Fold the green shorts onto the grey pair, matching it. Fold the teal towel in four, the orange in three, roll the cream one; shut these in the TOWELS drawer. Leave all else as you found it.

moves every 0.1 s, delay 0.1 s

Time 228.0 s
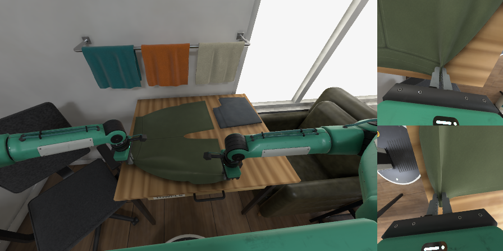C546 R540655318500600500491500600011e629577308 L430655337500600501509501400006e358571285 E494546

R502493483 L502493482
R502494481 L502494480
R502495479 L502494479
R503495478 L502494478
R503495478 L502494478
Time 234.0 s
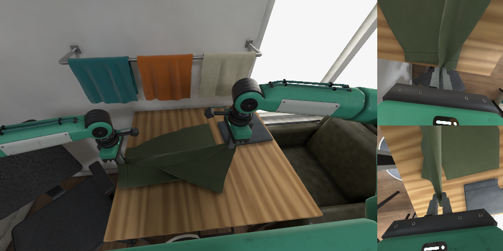C546 R538610328500600500491500600011e628556311 L430634327500600500510500400006e352563280 E494546

hold
hold
R500499499
R499502506 L500501501498500500500
R498506512499499500500 L499503503496500500500
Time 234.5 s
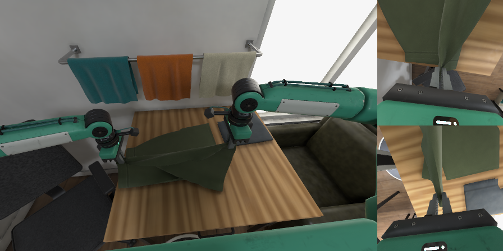C546 R538610329500600500491500600011e628556311 L430634327500600499510499400006e353563280 E494546

R497509518498499500500 L499505505495499500500
R496511523498500500500 L499506506495499499500
R495513527498500500500 L498507506495499499500
R495514529498499500500 L498507507494499500500
R495515531498499500500 L498507508494499500500
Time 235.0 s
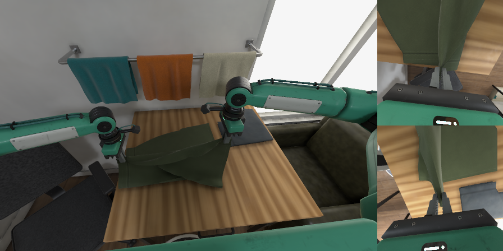C546 R536616341500600496489504599011e623560316 L429638330501599490511490401006e355565283 E494546

R495517532497499500500 L498508509494499500500
R494517532497499499500e482505513 L497508509494500500500
R494517531498499499500 L498508508494500500500
R495516530499500500500 L498508507494499499500
R496516527498500500500 L498507507494499499500
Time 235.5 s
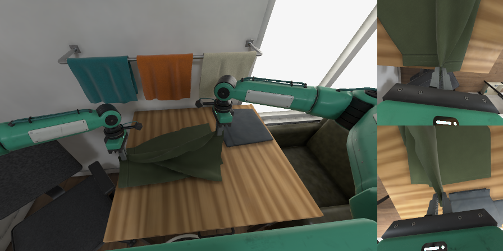C546 R533624357501600491488509599011e615562321 L428642335502598479512479403006e359567287 E494546

R496516524498499500500 L498506507494499500500
R496517521498499500500 L499507507495500500500
R497518520498500500500 L499508506495500500500
R497519520497500500500 L499508506495500500500
R497520520497500500500 L499508507495499500500
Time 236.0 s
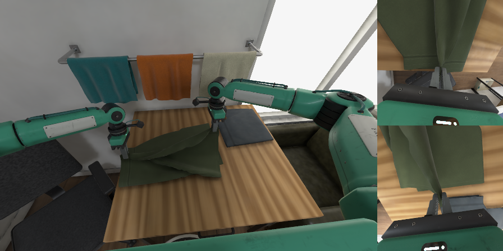C546 R531635371501599485487515598011e604569326 L427647339503595468513468406006e364570293 E494546

R497520520497500499500 L498508507495499500500
R497519520498500499500e475508509 L499508506494500500500e512504511
R497519519498499500500e475508508 L499508506495500500500e513504512
R497518518498499500500 L499507506495500500500
R497518516497500500500 L498506505495500500500
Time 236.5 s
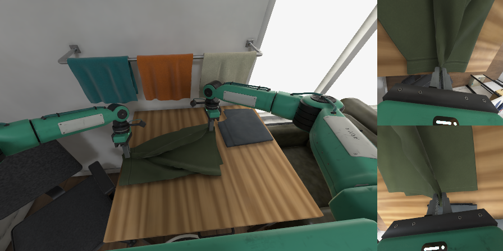C546 R530646382502598479486521597011e592574330 L426652343504591459513459410006e369573297 E494546

R497516514498500500500 L499506505495500499500
R498514512498500500500 L499505505496500499500
R499511511498500500500 L500504503496500500500
R499508508 L500503502497499501500
R500504504500500499500 L500501500498500500500
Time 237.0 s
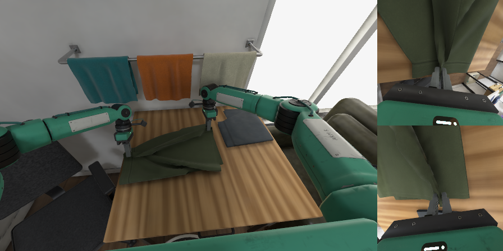C546 R528654389502597475486525596011e583578332 L426655346505587452513451414006e373576300 E494546

L500499499
R501499499500500500500
hold
hold
hold
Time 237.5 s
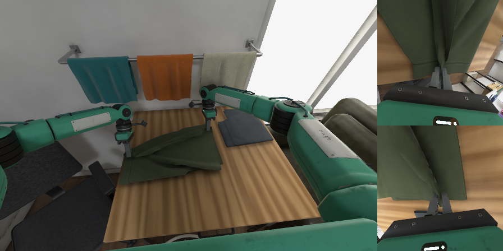C546 R528655391502597474486526596011e581579332 L426655346505587450513450414006e374576301 E494546

hold
hold
hold
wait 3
R501499500504500500500 L500500500503500501510
R501500501507500501510 L500501500505500501513
